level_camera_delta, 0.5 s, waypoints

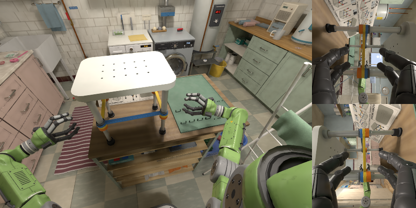R 169 498 493, -93 0 37, 0 100 0, 60, tips 18 -38 147, 18 38 147, -18 38 146, -18 -38 147. L -402 497 360, 67 1 75, 0 -100 0, 60, tips 18 38 146, 18 -38 146, -18 -38 146, -18 38 147. Base. Head -13 46. Camera 671, 0 72 70, 100 0 0

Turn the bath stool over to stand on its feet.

done
